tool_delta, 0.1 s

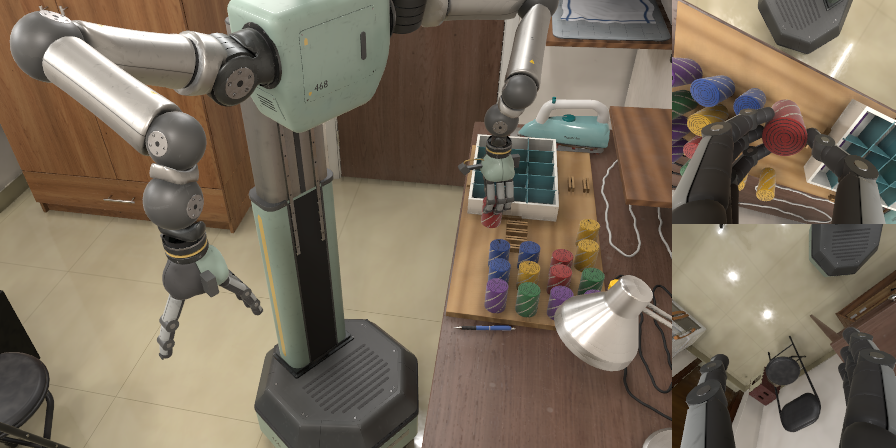R -246 692 657, 0 100 0, 77 0 64, 126, tips 0 -75 145, 23 74 147, 0 74 147, -23 74 147. L 331 944 1264, 0 100 0, -10 0 99, 44, tips 0 32 144, 23 -20 146, 0 -30 146, -23 -19 146. Base. Camera 1880, -4 61 79, 100 7 0

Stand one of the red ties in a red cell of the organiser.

R500500501 L467545500500500500485t500486496i500509498m500510498r500508497 B500500500
